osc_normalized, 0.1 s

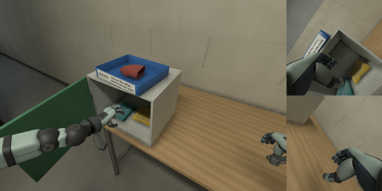R 545 -319 228, 25 -1 -97, 97 0 25, 45, tips 12 10 105, 18 68 105, 3 68 105, -11 69 102. L 518 260 232, 60 -17 -78, -75 21 -62, 46, tips 12 -11 104, 18 -69 105, 3 -70 105, -11 -69 102. Base. Head 17 36. Camera 138 26 673, 77 24 -58, 30 -95 0

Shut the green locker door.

[0.000, 0.000, 0.000, 0.000, 0.000, 0.000, -0.12, 0.000, 0.000, 0.000, 0.000, 0.000, 0.000, 0.000, 0.000, 0.000, 0.000, 0.000, 0.000, -0.057, 0.051, 0.089, -0.016, -0.050, -0.019, 0.03, -0.002, 0.006, 0.000, 0.000, 0.000, 0.000, 0.000, 0.000, 0.000, 0.000, 0.010, 0.000, 0.000, 0.000, 0.000, 0.000, 0.000]
